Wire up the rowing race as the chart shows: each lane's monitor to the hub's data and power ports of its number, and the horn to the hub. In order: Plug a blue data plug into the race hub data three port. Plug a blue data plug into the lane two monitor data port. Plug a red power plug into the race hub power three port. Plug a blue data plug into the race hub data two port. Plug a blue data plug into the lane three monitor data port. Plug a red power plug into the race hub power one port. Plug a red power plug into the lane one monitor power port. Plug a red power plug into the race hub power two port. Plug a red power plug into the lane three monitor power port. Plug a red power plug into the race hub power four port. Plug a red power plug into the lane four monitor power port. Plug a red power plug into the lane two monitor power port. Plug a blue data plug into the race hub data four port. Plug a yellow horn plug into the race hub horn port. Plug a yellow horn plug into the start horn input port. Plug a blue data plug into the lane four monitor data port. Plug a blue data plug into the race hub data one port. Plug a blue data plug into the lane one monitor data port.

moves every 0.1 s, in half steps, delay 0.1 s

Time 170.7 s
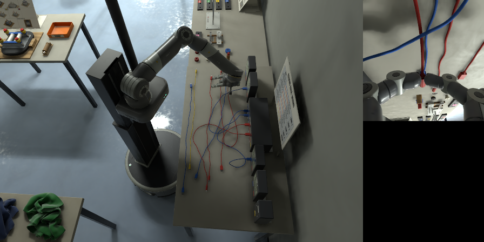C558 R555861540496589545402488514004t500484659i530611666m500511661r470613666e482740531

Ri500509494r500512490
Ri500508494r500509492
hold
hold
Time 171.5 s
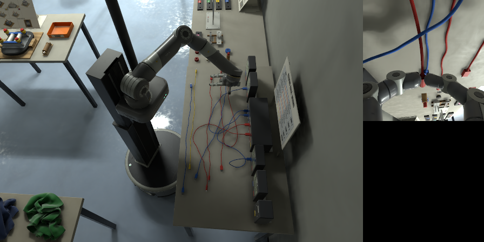C558 R556860540501589545404488526004t500484659i530623658m500511661r470625656e481738532

R508490503499534498500
R508488503499532498500
R507488506499532498500e472490520
R508490507499534498500
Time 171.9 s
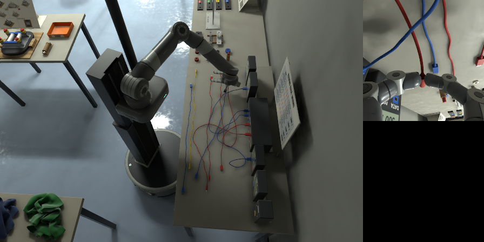C558 R559857541514589543414489550004t500484659i530623658m500511661r470625656e476734536

R507492510499534498500
R507492510497534499500
R507494510497532499500
R506496513499532498500
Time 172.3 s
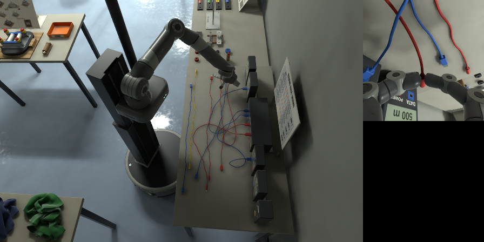C558 R561856543525590537430490571004t500484659i530623658m500511661r470625656e470732539

R505496515499534498500
R505496515497534499500e464502522
R504496514496532497500
R503498516497532499500
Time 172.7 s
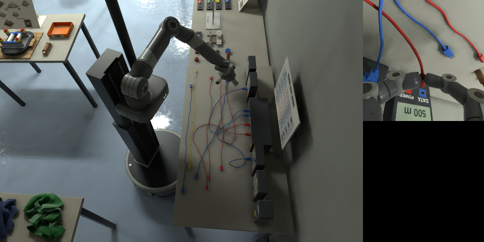C558 R562855546533590530448491585004t500484659i530623658m500511661r470625656e465732542

R503500516497534499500
R503502516497534499500
R500502518497534499500
R501502517497534499500
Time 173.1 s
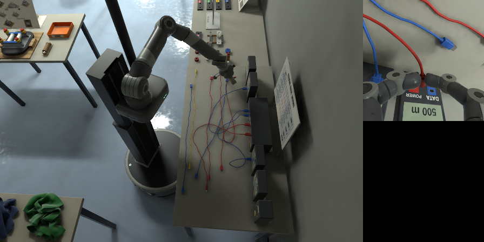C558 R563855549541590517475493597004t500484659i530623658m500511661r470625656e458732546

R502502519497532499500e478520515
R505506515497532499500e476528516
R509514515499530498500e484540514
R519520511499528498500
